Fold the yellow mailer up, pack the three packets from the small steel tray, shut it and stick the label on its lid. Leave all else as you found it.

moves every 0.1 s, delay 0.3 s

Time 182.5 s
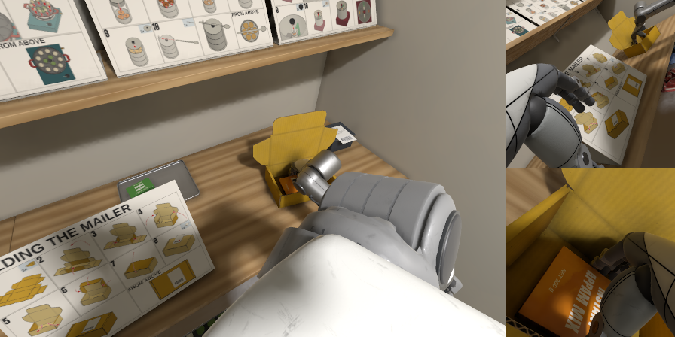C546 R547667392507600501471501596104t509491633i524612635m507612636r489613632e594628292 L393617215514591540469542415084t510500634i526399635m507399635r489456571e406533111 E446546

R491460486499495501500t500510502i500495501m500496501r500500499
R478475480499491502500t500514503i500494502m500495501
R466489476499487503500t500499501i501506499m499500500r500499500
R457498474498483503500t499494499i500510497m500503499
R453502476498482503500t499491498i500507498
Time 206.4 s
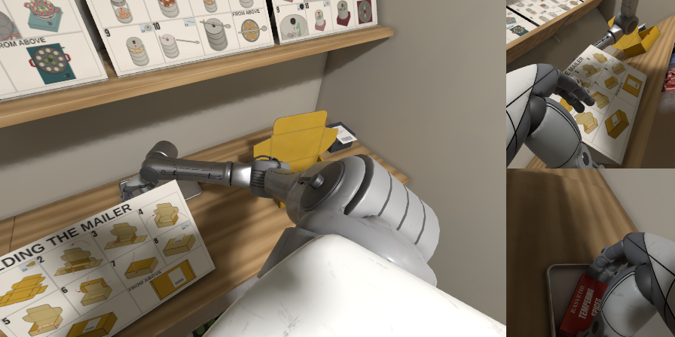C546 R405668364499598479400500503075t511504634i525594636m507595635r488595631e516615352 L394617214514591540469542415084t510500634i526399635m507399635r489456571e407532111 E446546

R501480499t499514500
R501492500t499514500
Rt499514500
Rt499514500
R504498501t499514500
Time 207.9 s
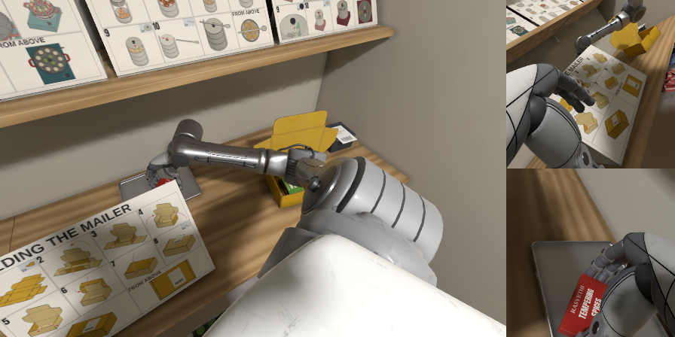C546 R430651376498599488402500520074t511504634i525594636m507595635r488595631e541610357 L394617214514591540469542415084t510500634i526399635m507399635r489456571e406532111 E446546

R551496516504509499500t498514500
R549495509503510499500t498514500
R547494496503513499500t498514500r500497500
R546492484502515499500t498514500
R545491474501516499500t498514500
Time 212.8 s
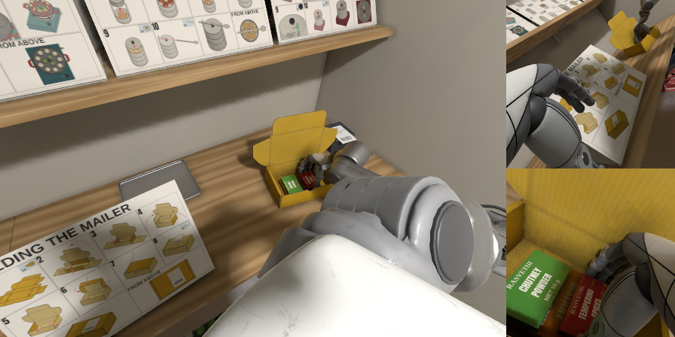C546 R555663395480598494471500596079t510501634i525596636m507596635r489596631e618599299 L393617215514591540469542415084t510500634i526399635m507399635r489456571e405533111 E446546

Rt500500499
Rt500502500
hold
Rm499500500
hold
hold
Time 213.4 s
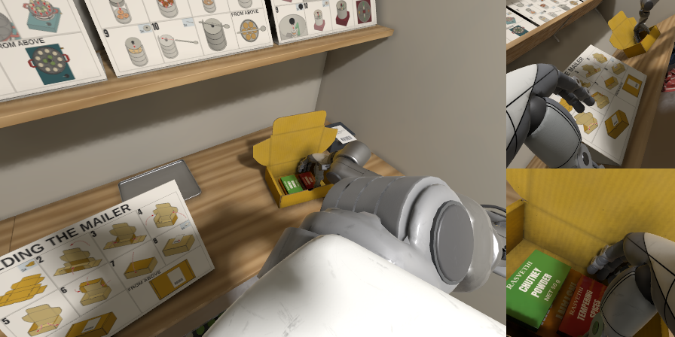C546 R555663395480598494471500596088t510499634i525603636m507603635r489604631e618599299 L393617215514591540469542415084t510500634i526399635m507399635r489456571e405533111 E446546

R501478499
R502458497i500499500m500498500r500498500
R504450494t500501500m500499500
R509456491502500501500t500506500i499497500m500498500
R521470492507501503500t500501500i500499500
R533484494513501504500t500503500i500498500m500498500
R541494497516502504500t500498500i500501500m501500500
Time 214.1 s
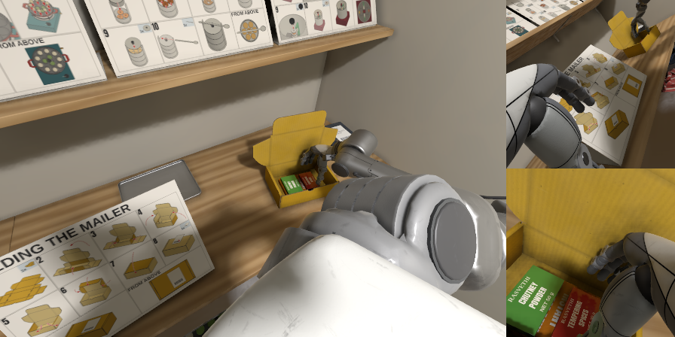C546 R556650394481598494471500596086t510499634i525602636m506602635r489602631e622591299 L393617215514591540469542415084t510500634i526399635m507399635r489456571e405533111 E446546

R543497500517502505500
R541497506517502505500m500501500
R537495512517502505500
R533493520518503504500
R530492525518503504500
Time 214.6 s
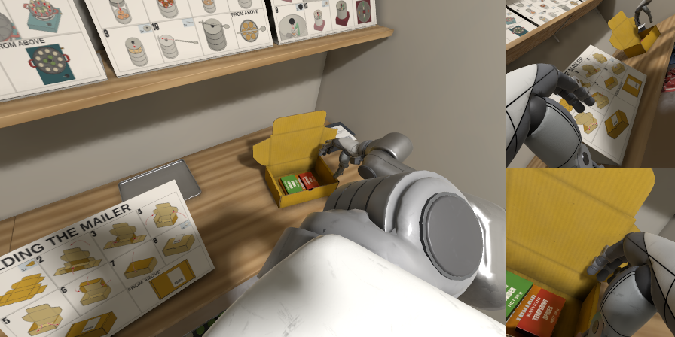C546 R572640393474595516474477594083t511502634i525601636m507601635r489602631e626588282 L393617215514591540469542415084t510500634i526399635m507399635r489456571e405533111 E446546

R527491529517502505500
R525491530517502505500
R525490531518503504500
R524491529517503504500
R515493518511501503500
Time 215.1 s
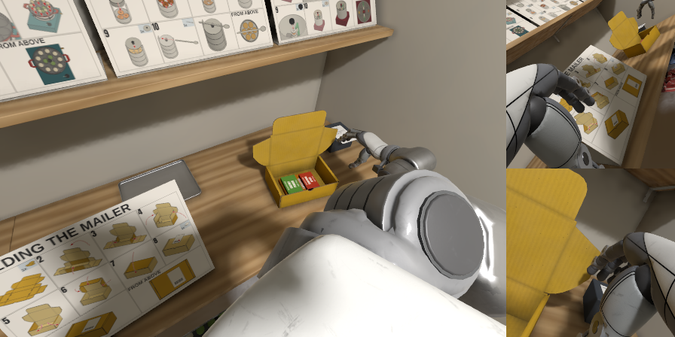C546 R588636405467583545480447583084t510501634i525601636m506602635r489602631e627587279 L393617215514591540469542415084t510500634i526399635m507399635r489456571e405533111 E446546

R506497506
hold
hold
hold
hold
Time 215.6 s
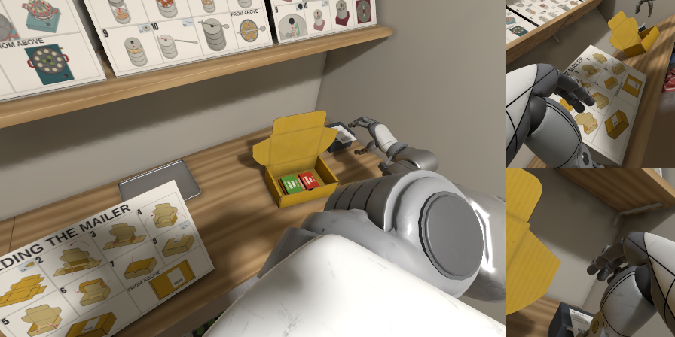C546 R597632417464569563486429569084t510501634i525601636m506602635r489602631e627584288 L393617215514591540469542415084t510500634i526399635m507399635r489456571e405533111 E446546

R499500500
R496500501 B499499499
R493500501 B499498497
R491500501500499500500 B498498495
R488500502 B498497493
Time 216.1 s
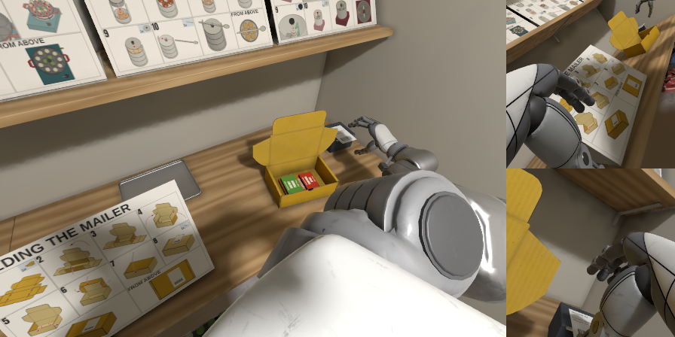C546 R597632417464569563486429569084t510501634i525601636m506602635r489602631e627585288 L393617215514591540469542415084t510500634i526399635m507399635r489456571e405533111 E446546

R484499503500498500500 B497496491
R481499503500498500500 B497495489
R478500505500497500500 B496494488
R475500504500497500500 B496494487
R472499504500497500500 B495493485
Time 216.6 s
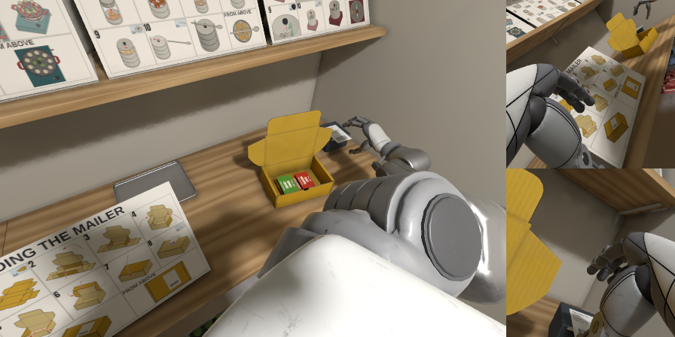C546 R591632418463569562485429569084t510501634i525601636m506602635r489602631e625589288 L393617215514591540469542415084t510500634i526399635m507399635r489456571e405533111 E446546

R470499504500497500500 B495493483
R467499504500496500500 B494492482
R465500504500496500500 B494491481
R462500504500496500500 B494490480
R461500504500496501500 B493490479
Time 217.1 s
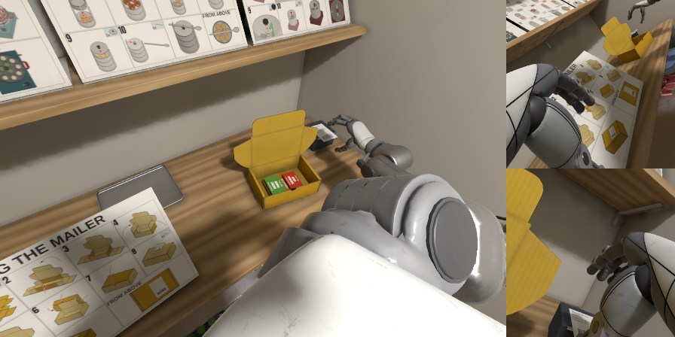C546 R577632420460569560481429568084t510501634i525601636m506602635r489602631e621598290 L393617215514591540469542415084t510500634i526399635m507399635r489456571e405533111 E446546

R459500503500495501500 B493490478
R458499502500495500500 B493490477
R456498501500495500500 B492490476
R454499500500495500500 B492489475
R454499499501495500500 B492488475
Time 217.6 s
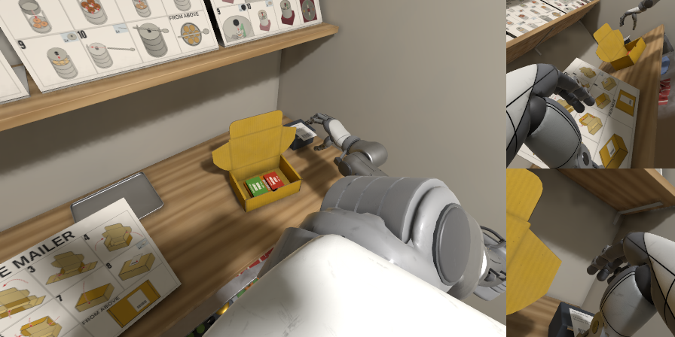C546 R557632422456569557476430567084t510501634i525601636m506602635r489602631e612610294 L393617215514591540469542415084t510500634i526399635m507399635r489456571e406533111 E446546

R454499499500495501500e472523510 B492488475
R454500499500495501500 B492489475
R454499497500495500500 B492489475
R454498496500495500500 B492489475
R455498495500495500500 B492489475
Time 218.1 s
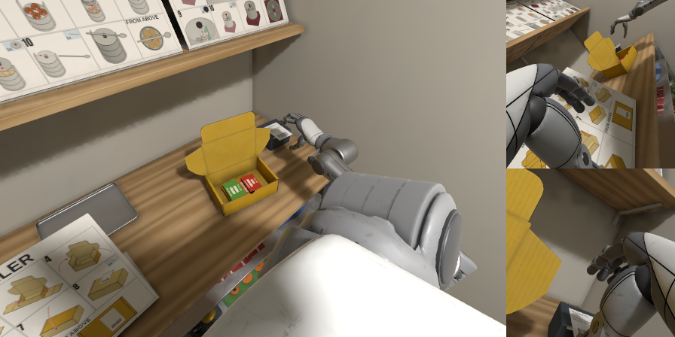C546 R532632422451569553470430564084t510501634i525601636m506602635r489602631e599622300 L393617215514591540469542415084t510500634i526399635m507399635r489456571e406533111 E446546

R455500495500495500500 B492489475
R456499495500495500500 B492489476
R457499494500495501500 B492489476
R459499493500495501500 B493489477
R460499492500495500500 B493490478
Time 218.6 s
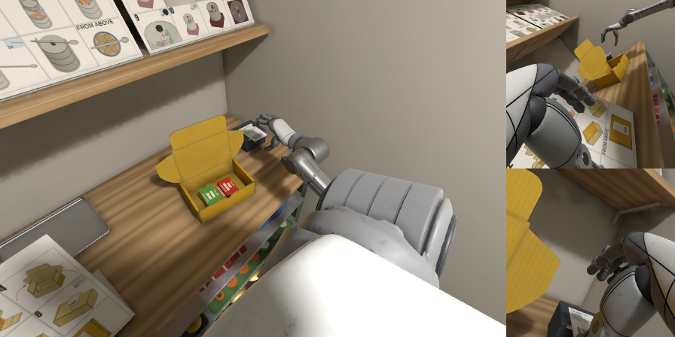C546 R508632420447569548465430562084t510501634i525601636m506602635r489602631e585631305 L394617215514591540469542415084t510500634i526399635m507399635r489456571e406533111 E446546

R462499492500496500500 B493490479
R464499492500496501500 B493491480
R467499492500496501500 B494491481
R470499492500496500500 B495492483
R472499492500497500500 B495493484
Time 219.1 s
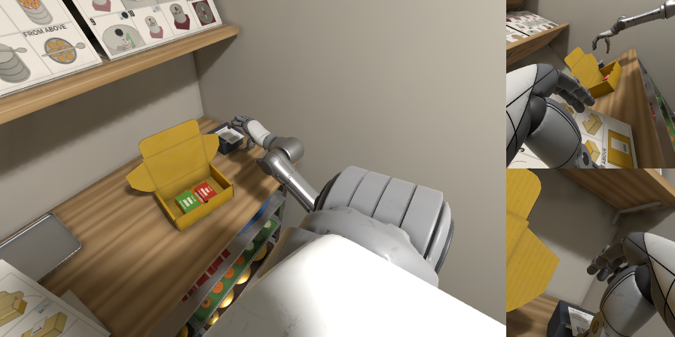C546 R486632416443569544460430559084t510501634i525601636m506602635r489602631e571637309 L394617214514591540469542415084t510500634i526399635m507399635r489456571e406533111 E446546

R474499493500497500500 B495494485
R477499493 B496494486
R481499494500498500500 B496494488
R484500495500498500500 B497495490
R487499496500498500500 B497496492
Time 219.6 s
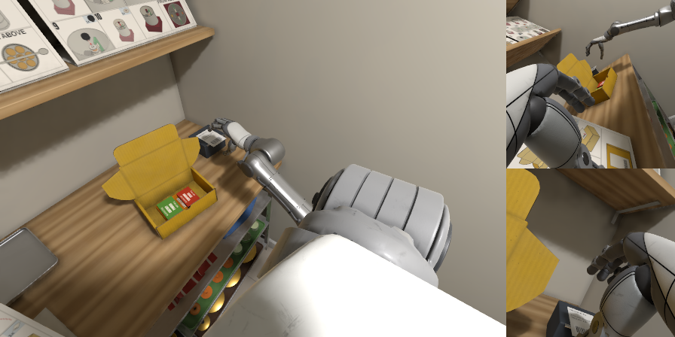C546 R469632412440569540456430556084t510501634i525601636m506602635r489602631e561640311 L394617214514591540469542415084t510500634i526399635m507399635r489456571e406532111 E446546

R489499496 B498497494
R492499497500499500500 B498498495
R496499497
R499499499
hold
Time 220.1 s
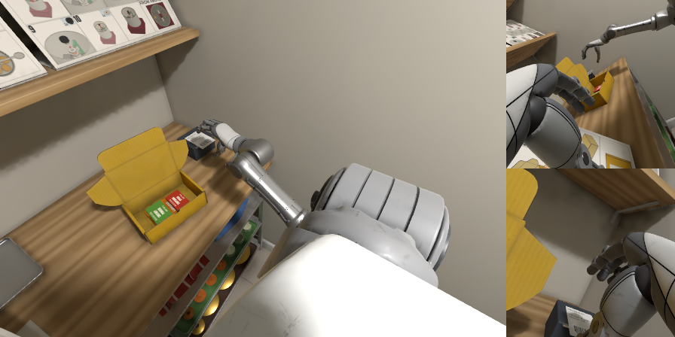C546 R461632409439569538455430555084t510501634i525601636m506602635r489602631e555641312 L394617214514591540469542415084t510500634i526399635m507399635r489456571e406532111 E446546

hold
hold
E502500
E519499
E548498
E580497
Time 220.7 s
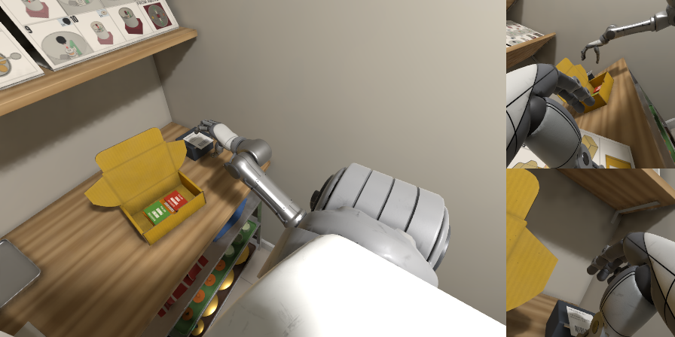C546 R459632409439569538454430554084t510501634i525601636m506602635r489602631e554641312 L394617215514591540469542415084t510500634i526399635m507399635r489456571e406532111 E446546

E601496
E602496
E581497
hold
hold
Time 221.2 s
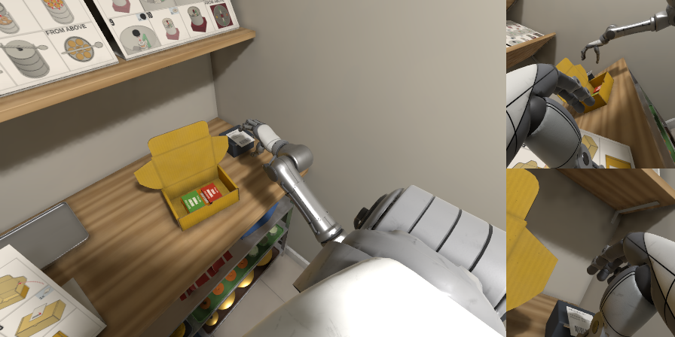C545 R508632415451569553470430564084t510501634i525601636m506602635r489602631e574641296 L394617244524591535448542426084t510500634i526399635m507399635r489456571e379533141 E461545

hold
hold
hold
hold
hold
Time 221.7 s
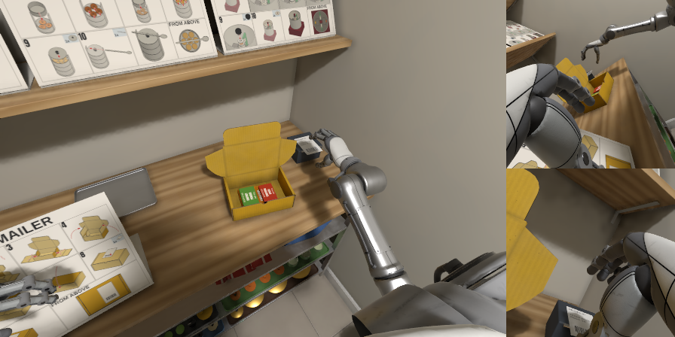C545 R559632406467569564489430570084t510501634i525601636m506602635r489602631e590641274 L402618274533591527429542443084t510500634i526399635m507399635r489456571e359533179 E477545

hold
Lt500502500i500497500m500498500r500501503
Lt499505500i499493500m500495500r499501520
Lt499508499i499491500m500491500r498478550
Lt499508499i499493500m500491500r498449555
Li500496499r500437536
Lm500497500r501452510
Lr501477499
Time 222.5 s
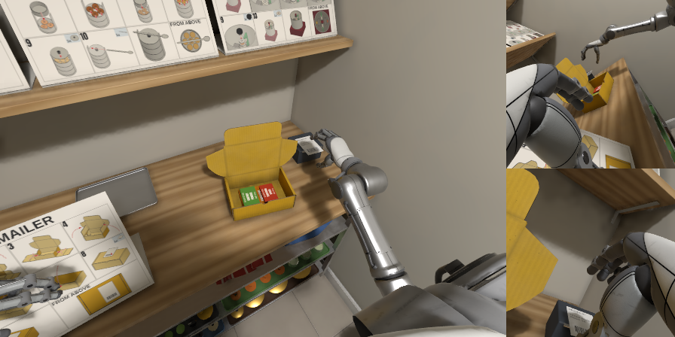C545 R560632406468569564489430570084t510501634i525601636m506602635r489602631e590641274 L402618274533591527429542444099t509506634i525390635m507392635r488449611e359533179 E477545

Lr501490498
L506495505497500499500t501495501i500499500m500503500r500501499
L517485519491500498500t501493501i500502500m500506500r500507500
L527476533486499497500i500506499m500509500r500505500
L532471539483498497500t501496500i500504500m500505500r500505500
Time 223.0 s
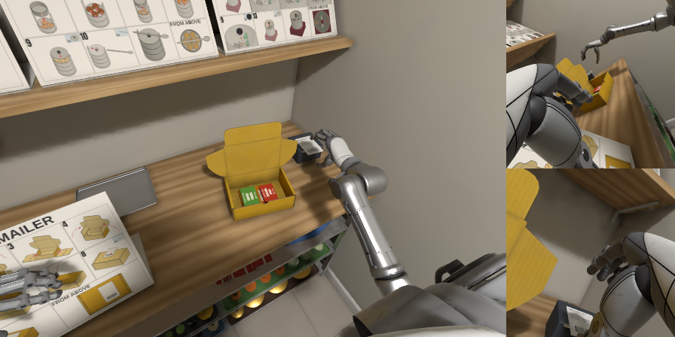C545 R560632406468569564489430570084t510501634i525601636m506602635r489602631e590641274 L403617274533591526429542443104t509510633i525391636m507388636r489388631e359533179 E477545

L533472540483498497500t501497500i500502499m500505500r500504500
L532473539484498497500t501497500i500502500
L531476539487496497500t500497500m500501500
L530482539492492498500t500501500i501500500m500501500e495514548
L530488540497489499500t500499500i500501500e498509543
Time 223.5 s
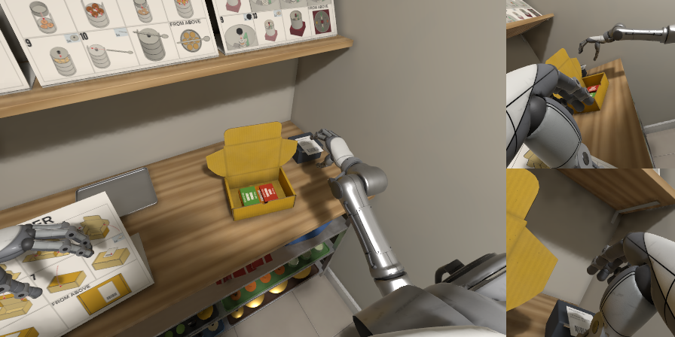C545 R560632406468569564489430570084t510501634i525601636m506602635r489602631e590641274 L416606291538592501432529433087t510501634i525397636m507397635r489397631e353544192 E477545

Re501499501 L530494541502486500500t500490501i500505501m500503500e501512539
L529498541505483501500t501480501i499510501m500506500e503522536
L529500541508482502500t500502500i500499500m500499500e506539535
L529500541509482502500t499509499m500498500
L529501542509482502500m500497500
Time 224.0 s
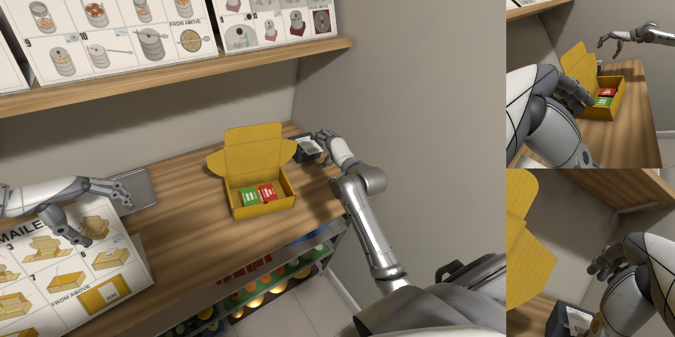C545 R560633406468569564489430570084t510501634i525601636m506602635r489602631e590641273 L431599313540592499445523419077t511494635i525401636m507400635r489398631e351552216 E477545

L528503543509481502500
L526505541509481502500
L522509539509482502500
L516516537510483501500
L511524535511483501500
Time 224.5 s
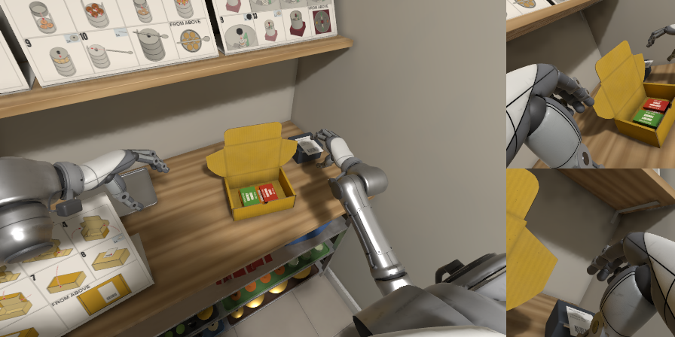C545 R560633406468569564489430570084t510501634i525601636m506602635r489602631e590641273 L446600336532592523472533410084t510499634i525399636m507399635r489398631e358577238 E477545

L506530533512483501500
L503533532512483501500e545553503
L501536531512484501500
R498499502 L501536531512484501500
R493499511 L501536532512484501500
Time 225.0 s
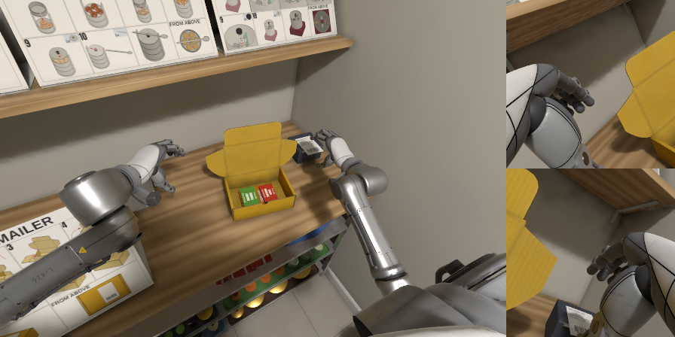C545 R560633406468569564489430570084t510501634i525601636m506602635r489602631e590641273 L452609357520586547499549413084t510499634i525399636m507399635r489398631e379606252 E477545

R488498519 L502535532511484501500e555534500
R487498523500499500500 L501533532510486501500e550524505
R487498523 L500527532508489501500
R487498522 L499520531505492501500
R487498521 L498512531503495501500
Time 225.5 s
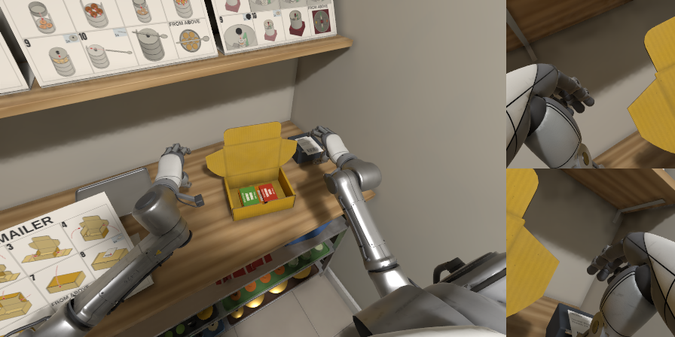C545 R556633411467569564489430570084t510501634i525601636m506602635r489602631e587641278 L452625376503574567520565427084t510499634i525399636m507399635r489398631e405627253 E477545

R486498521501499500500 L496507531
R487498522 L495503532e509486526
R487498522 L496502532e508483527
R489498519 L496502527
L496502513
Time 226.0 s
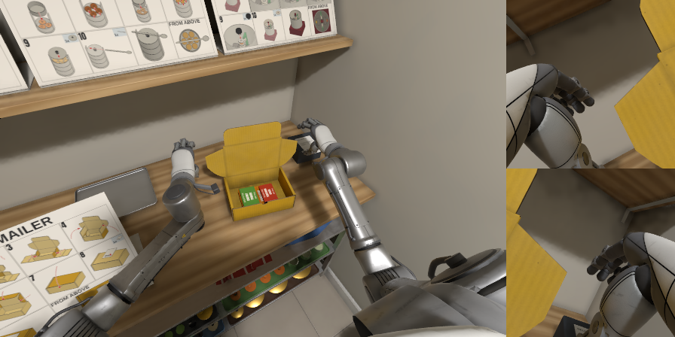C545 R549632424466569564488429570084t510501634i525601636m506602635r489602631e582639290 L452631394495569572526571434084t510499634i525399636m507399635r489398631e421629262 E477545

R498498501 L497501502
hold
hold
hold
hold
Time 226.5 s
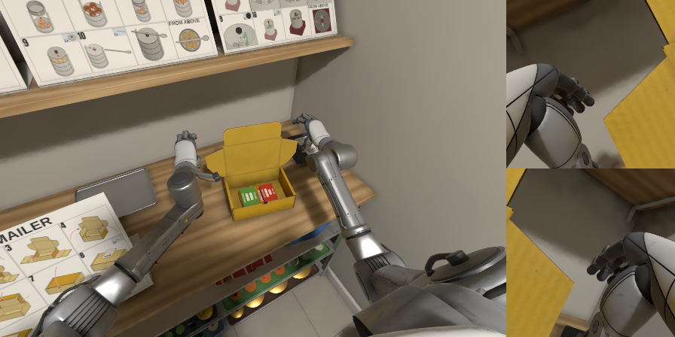C545 R546632430466569564488429570084t510501634i525601636m506602635r489602631e579637296 L451632403495569572526571434084t510499634i525399636m507399635r489398631e423623270 E477545

L497501499
R500498498
hold
hold
L499499499
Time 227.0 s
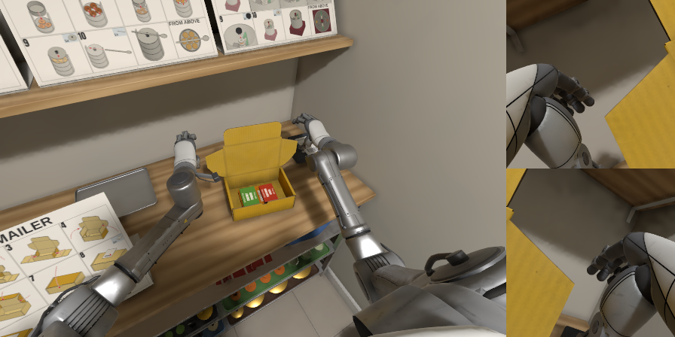C545 R546632430466569564488429570084t510501634i525601636m506602635r489602631e578637297 L451632403495569572526570434084t510499634i525399636m507399635r489398631e423623270 E477545

hold
R496498498 L503499500
R490498496 L509499501
R486498494 L513498502
R486498493 L515498503
R490498489 L513498497
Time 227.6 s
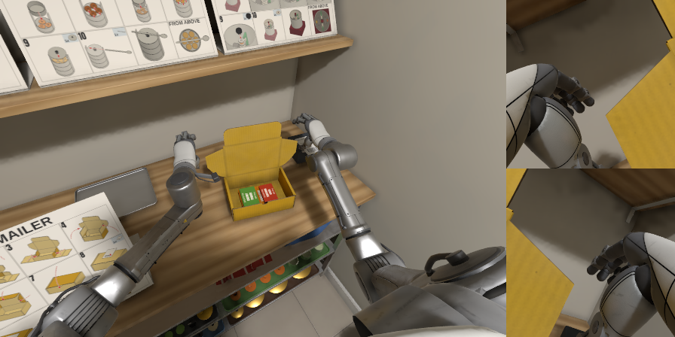C545 R546632430466569564488429570084t510501634i525601636m506602635r489602631e578637297 L451633403495569572526570434084t510499634i525399636m507399635r489398631e424623270 E477545

R496499483 L511498487
R499498479 L510498481
R498498477 L511498480e499507491
R495498478 L514498483
R490499479 L518498486
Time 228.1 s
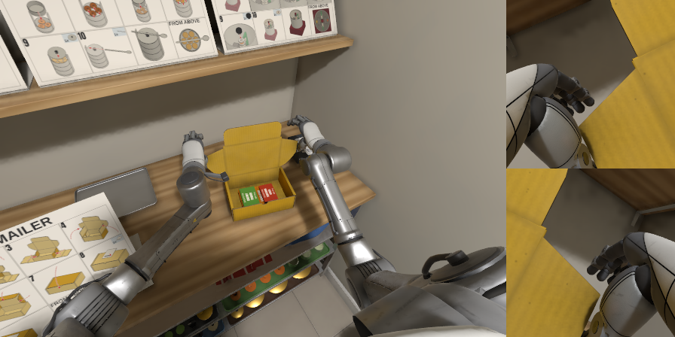C545 R541632425466569564488429570084t510501634i525601636m506602635r489602631e574640292 L458632402495569572526570434084t510499634i525399636m507399635r489398631e428624271 E477545

R486498481t500501500 L521498489
R485499483 L521499492
R482500486t500502500 L522499495t500499500
R480500488e485504492 L522500498
R479499490e490502495 L521500501
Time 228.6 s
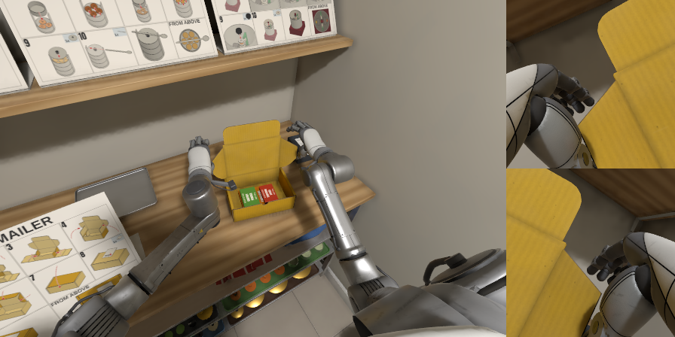C545 R539631415466569564487429569085t510500634i525601636m506602635r489602631e573643285 L465632395495569572526570434085t510500634i525399636m507399635r489398631e429628267 E477545

R479499492e493501497 L521499503501500500500t500499500e511493511
R485502488504501501500e491504488 L518500496504499501500e502494508
R495505479509502502500 L512504483509498503500t500499500e496501498
R502508473514503502500t500500499 L509507474513497505500t500496500i501501500m500501500r500503500e496508489
R505510471516504502500i502497500 L509509471514497506500t500492501i501505501m500503500r500505500
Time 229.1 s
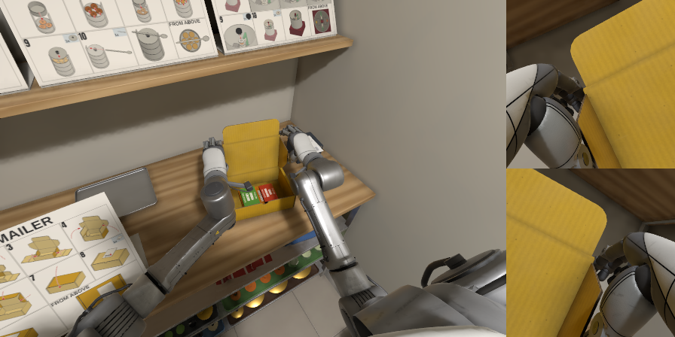C545 R529632409466569564488429570084t510501634i525601636m506602635r489602631e567645280 L476632395495569572526571434084t510499634i525399636m507399635r489398631e436627269 E477545

R505513473515504501500i503495500 L508512473513497506500t500490501i501507501
R505515475514503501500t500499500i503494501 L507515476512497506500t500495500i501506501
R505516478511500498500 L505517478509499508500t499500500i501504501m500499500
R505516481508498494500i503494502 L504516480504503510500t499504500i501502501
R506515485505495489500 L501515482499506512500t499505500
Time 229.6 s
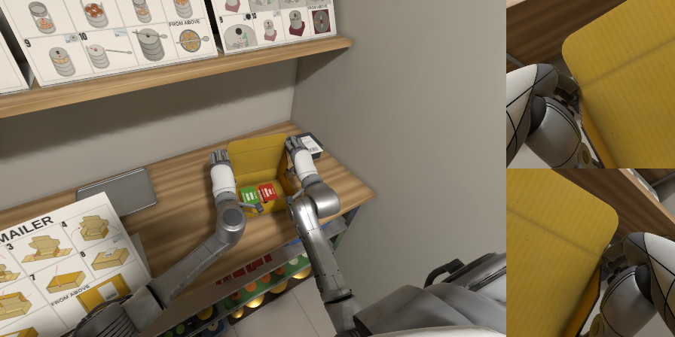C545 R531634399468551580494415553085t511502633i523604634m506602635r489602631e561648262 L480635385486552585523585452077t511492635i524397635m507401635r489402631e435631265 E477545

R506513488502493485500i504492501 L499514484494507513500t499505500i502503501m500499500
R506513489499492482500i504492501 L499513485491508514500t499502500
R507514487497491482500 L500514485489509514500t499504499i502504500m500498500r500495500
R506516485495491483500i504495501 L500515483488509512500i503504500
R505517485493492484500 L502516483486508510500i503503500e483501489
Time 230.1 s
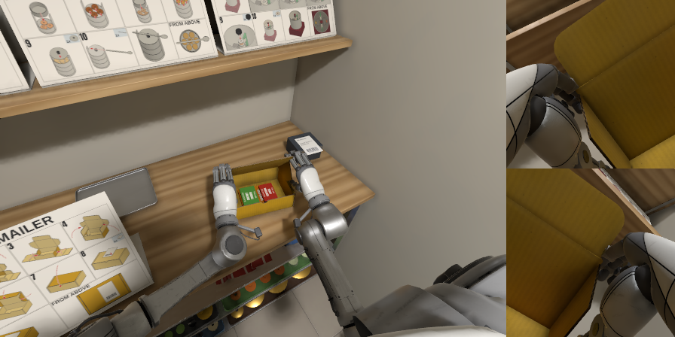C545 R536641390468543584483410540085t511501633i523602635m506602635r489602631e573647254 L481641375483544588506590456081t511495635i522396635m507401635r489403631e428633259 E477545

R504518484490493487500i504498501 L503517483485507507500i504501500r500499500
R504518483488494489500i503499500 L504517483485506503500i503500500e496505486
R504514487490496493500i501499500 L502513486489503501500i502499500e501506486
L501506492495501500500e502504492
R501501497
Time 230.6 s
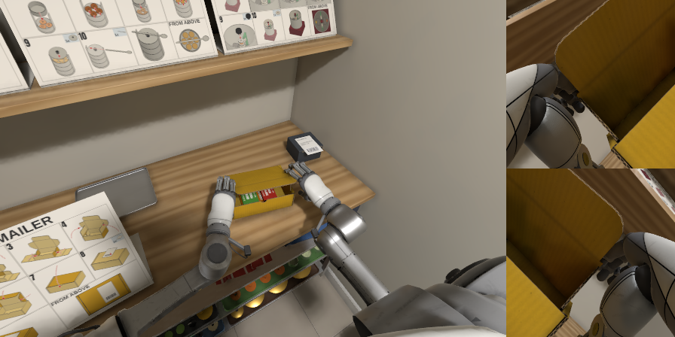C545 R539649382469560574455422544083t511501633i527599636m506602635r489602631e599639254 L482650366488560579484577439083t510499634i525401636m507399635r489398632e419634252 E477545

hold
Ri499498500 L499499499i499501500
hold
Ri498498500 L500499498
Ri498498501 L501498498i499501500
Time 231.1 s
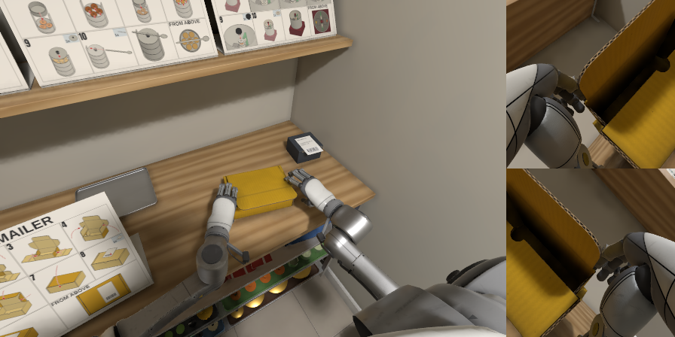C545 R541654379470568567449429549084t511501633i528601636m506602635r489602631e606636255 L482654363490568573482571432084t510499634i527399635m507399635r489398632e419636249 E477545

Ri498498501
L500498498i499500500
Ri499498500
R499499499
R502499501499501499500t501504501i500501500m500498501r500498500 L496498498t500502500i500498500m500498500r500498500
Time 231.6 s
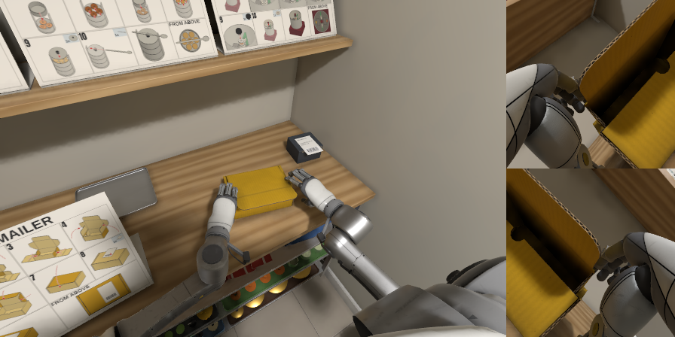C545 R541654379470568567449429549084t511501633i525601636m506602635r489602631e606635255 L483654362490568573482571432084t510499634i525400635m507399635r489398632e419636249 E477545

R516497512493504498500t501507501i500502500m500494501r500495500 L481493495499500499500t499505500i500494500m500495500r500495500
R528494525487507497500t502510501i500502500m500491500r500492500 L467485493498499498500t499508500i500494501m500492500r500492500
R519486537484506497500t502511500m500490500r500490500e520482548 L470471500496498496500t499509499i500495501m500491500r500491500e477490501
R503480544484504497500t502509500i500501500m500490500r500489500e514480563 L483459510493496494500i500494499e488486518
R492476550484503498500t501509500i500501500m500489500r500489500e509475573 L493452517490495492500i500496499e498484531
R489475551484503498500t501509500i500501500m500489500r500489500 L498449519489494491500e504482537
